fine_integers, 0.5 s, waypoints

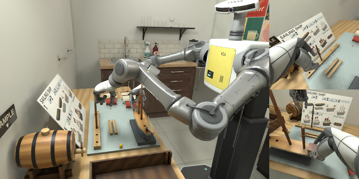R 558 -42 104, -1 45 -89, 100 -2 -2, 14, tips 15 30 134, 17 72 135, 7 49 68, -11 47 60. L 734 84 198, -7 -28 -96, -94 33 -3, 16, tips 15 -28 134, 17 -74 136, 7 -47 80, -11 -43 71. Base. Camera 721 843 536, -15 -93 -34, -99 15 2
55754,-4184,10443,-19802,-19347,-4539,1365,1527,3039,13387,1684,7184,13520,695,4864,6766,-1076,4690,6032,73374,8378,19785,16815,-23754,2805,1620,1487,-2804,13405,1659,-7414,13556,663,-4675,7969,-1062,-4316,7129,0,0,0

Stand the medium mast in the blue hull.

55777,-4275,10311,-19842,-19306,-4526,0,2681,6262,12178,2182,3981,12218,696,4789,6836,-1075,4697,6034,79118,4429,15226,17417,-24082,2614,1622,1503,-2809,13407,1644,-7376,13548,656,-4691,7997,-1061,-4316,7151,7,7,-1
